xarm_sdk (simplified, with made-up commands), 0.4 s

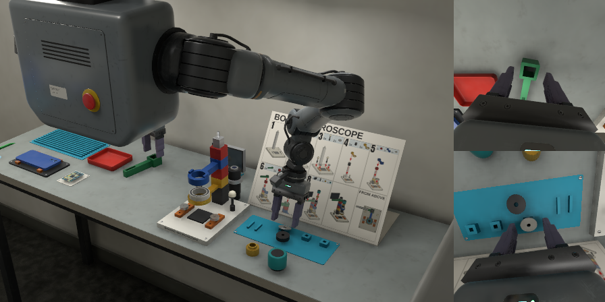R 412 -231 36, -23 5 -97, -5 100 6, 54. L 537 364 51, 0 0 -100, -19 -98 0, 62. Base. Camera -789 -844 914, 74 50 -44, 55 -83 -2
right.set_servo_cartesian([411.6, -231.0, 35.6, 176.4, -13.4, -176.5])
right.set_gripper_position(486)
left.set_servo_cartesian([536.7, 364.5, 51.1, -179.9, 0.2, -11.0])
left.set_gripper_position(561)
base.move(0.0, 0.0, 0.0)

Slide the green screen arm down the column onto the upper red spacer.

right.set_servo_cartesian([411.7, -230.8, 35.7, 176.4, -13.4, -176.5])
left.set_servo_cartesian([536.8, 364.8, 46.1, -179.9, 0.2, -11.0])
base.move(0.1, 0.1, 0.0)
